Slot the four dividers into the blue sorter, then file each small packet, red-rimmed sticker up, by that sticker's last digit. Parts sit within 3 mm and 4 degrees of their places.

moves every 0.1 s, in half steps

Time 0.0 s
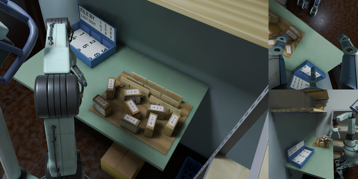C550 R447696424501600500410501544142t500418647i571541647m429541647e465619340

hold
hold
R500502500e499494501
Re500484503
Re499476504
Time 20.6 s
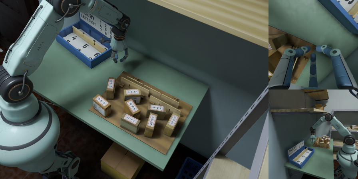C550 R501736493498600497560504580019t500483646i515509647m485508647e447622450

R576496426500494500500
R578496428
R579498429500496497500
R579498435500496497500
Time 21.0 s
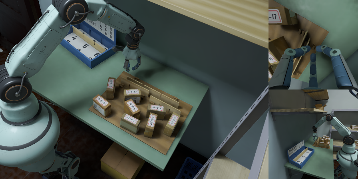C550 R518735477498600497557503582019t500483646i515509647m485508647e455623443

R580498433499496499500
R583496433499494499500
R583498436
R582500438500496500500
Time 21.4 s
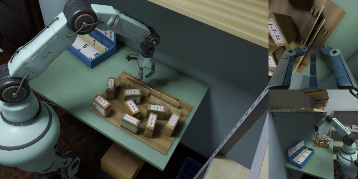C550 R533735465499600497555503584019t500483646i515509647m485508647e464629437

R573502443500496500500
R559506454
R542508468
R524510482500500497500
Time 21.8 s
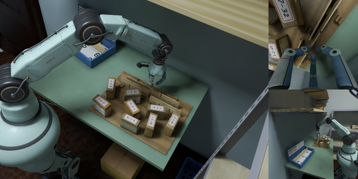C550 R547736454498600497553503585019t500483646i515509647m485508647e472636432

R511510492
hold
hold
hold
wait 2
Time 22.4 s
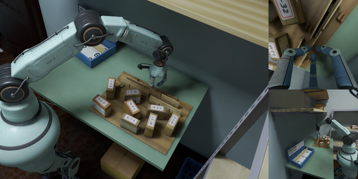C550 R548737453499600497553503585019t500483646i515509647m485508647e473637431

R500508500t500498500i502501500m498501500
R500518500
R500532500t500499500m499501500
R500542500
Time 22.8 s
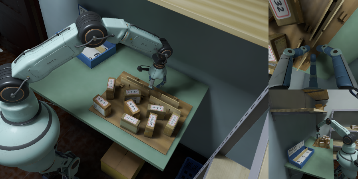C550 R548742453499600497553503585022t500481646i517509647m484509647e474639432

R501544501
R500538500
R500528500
R500516500
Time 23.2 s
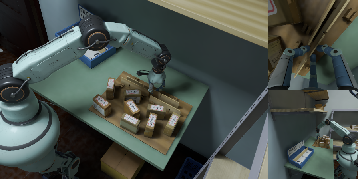C550 R548749453499600497553503585022t500481646i517510647m484510647e476643432

R500508500
hold
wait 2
Rt500505500i496498500m505497500
hold
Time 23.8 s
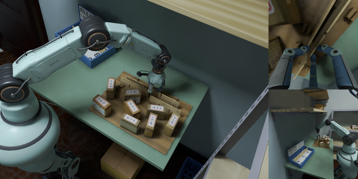C550 R548750453499600497553503585021t500482646i516509647m484509647e476644433

Rt500505500i496498500m505497500
Rt500505500i495497500m505497500
Rt500505500m505497500
Rt500505500i495497500m505497500
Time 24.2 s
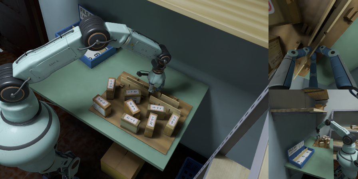C550 R548750453499600497553503585008t500488647i511507647m490506647e476644433

Rt500499500i495497500m501499499
Ri495497500
Rt500499499i494496499
Rt500509497i493495495m509494496
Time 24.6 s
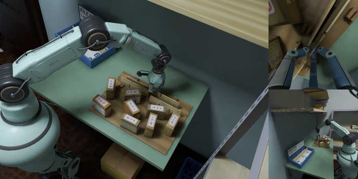C550 R548750453499600497553503585005t500487647i507505648m491505647e476644433

Rt500515493i486491489m516490490
Rt500519490i481488484m522487485
R500494500m520488486
R500486500i482489486
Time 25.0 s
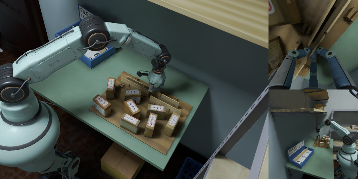C550 R548750453499600497553503585000t500490647i505504646m495504646e476644433

R499470501
R497450503
R481440515
R454442536500502500500
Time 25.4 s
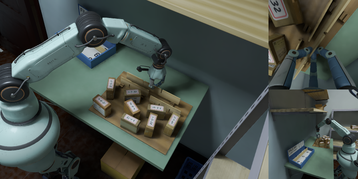C550 R547741454499600497553503585000t500490646i505504646m495504646e473638432

R433452554
R423470564499504501500
R418482568499506501500
R417488569
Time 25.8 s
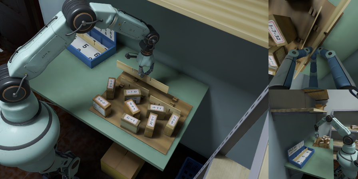C550 R530733468500600497556503583000t500490646i505504646m495504646e461627438

R415490568501504501500
R415494568501506501500
R415496568500506503500
R414498569500504503500
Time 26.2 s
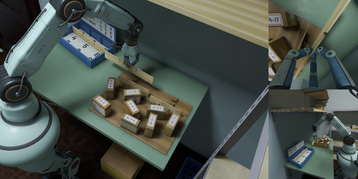C550 R512732483499600497559503581000t500490646i505504646m495504646e451621444

R414498569501504501500
R414498569500504500500
R415496571500504500500
R415496571500504503500
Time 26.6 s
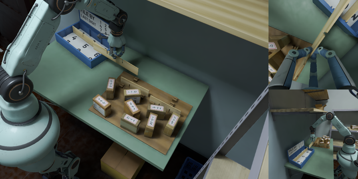C550 R493731498499600497561503579000t500490646i505504646m495504646e442618450

R417496569500506503500
R418496568501506501500
R417496567501504501500
R415496568501504501500
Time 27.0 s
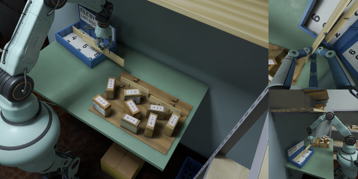C550 R475730513499600497564504577000t500490646i505504646m495504646e434618456

R417498569500504500500
R417500569500504500500
R417500567500504503500
R418502565500504503500
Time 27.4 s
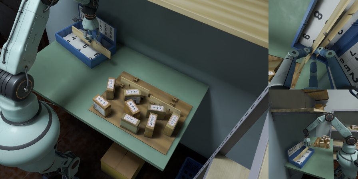C550 R456730528498600496567504574000t500490646i505504646m495504646e426621463

R427504560501504501500
R440506550
R457506536
R474508522
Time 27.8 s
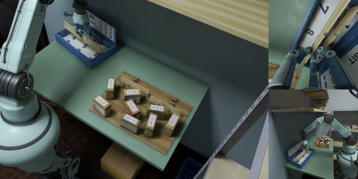C550 R443731540498600496568504573000t500490646i505504646m495504646e421624470

R489506511
hold
R500502500
hold
hold
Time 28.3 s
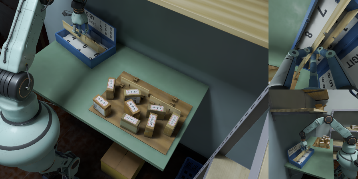C550 R441732541498600497568504573000t500490646i505504646m495504646e420625471

hold
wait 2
R500508500499502501500
R500518500
R501520501
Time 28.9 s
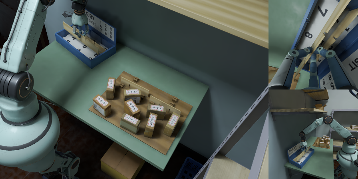C550 R441735541497600496569505573000t500490646i505504646m495504646e421627471

R501516501
R501512499
R503510497
R501510499
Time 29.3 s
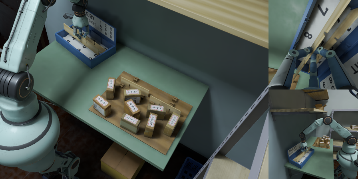C550 R442737541497600496569505573000t500490646i506504646m495504646e421628472

R500512500
R500516500499500499500
R500520500
R501528499499500499500
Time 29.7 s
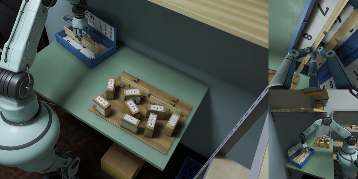C550 R441741541498600496569505573000t500490646i506504646m495504646e421630474

R501536499
R503538497
R501534499
R501524499
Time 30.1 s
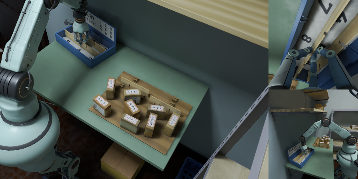C550 R441749541498600495569505573000t500490646i506504646m495504646e422633476

R501516499
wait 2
Rt500513493i486491490m514491490
Rt500504498i495497497m505497497
Rt500499500i501500500m499500500
R500502500t500497500i503501500m497501500
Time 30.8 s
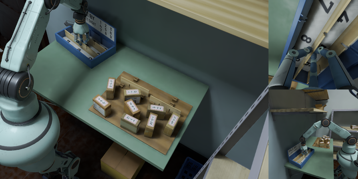C550 R441750541498600495569505573002t500488647i507505646m494505646e422634477

Rt500495500i504502500m496502500
Rt500493500i507504500m492504500
Ri507503500
Rt500498500
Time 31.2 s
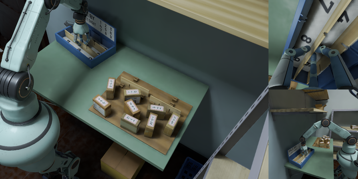C550 R441750541498600495569505573016t500482647i513508646m488508646e422634477

R500498500t500501500
R500488500
R501474499
R512458486500502500500
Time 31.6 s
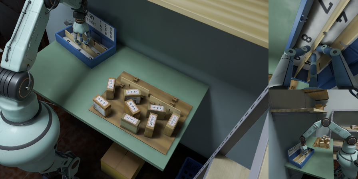C550 R442748541498600495569505573019t500482647i515509646m486509646e422633476

R526450472500504500500
R549460453500512500500
R566476436501520499500
R570486429501522499500
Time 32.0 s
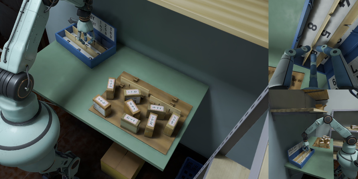C550 R451739531498600497575504566019t500483647i515509646m486509646e426624468

R570490429500522497500m499499500
R573494429500524497500
R575494428500524497500
R573496426500524497500
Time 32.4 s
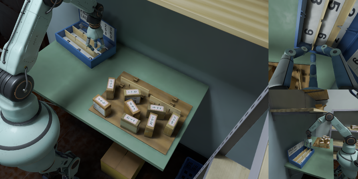C550 R467737516499600498585502552019t500482647i515509646m485508646e432619459

R572496428501522499500
R572496428501522499500
R573496429500524497500
R573498429500524497500
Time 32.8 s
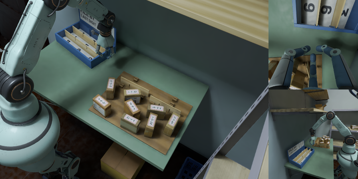C550 R483736500500600499593501537019t500482647i515509646m485508646e438616451

R575496428501524499500
R570496429501522499500
R572498428501522499500
R575498428500524497500
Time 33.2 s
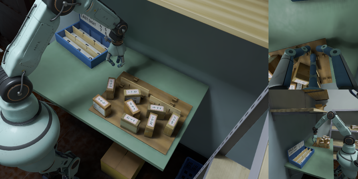C550 R499735484500600501598500520019t500482647i515509646m485508646e445616443

R573498429500524497500
R572500430501522499500
R566502433501520499500
R557504444500516500500
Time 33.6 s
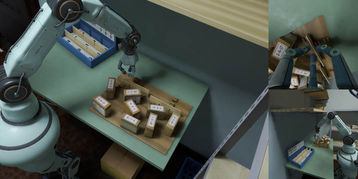C550 R515735468501600502600499503019t500482647i515509646m485508646e453618436

R543506458500510500500
R529508472
R517508483
hold
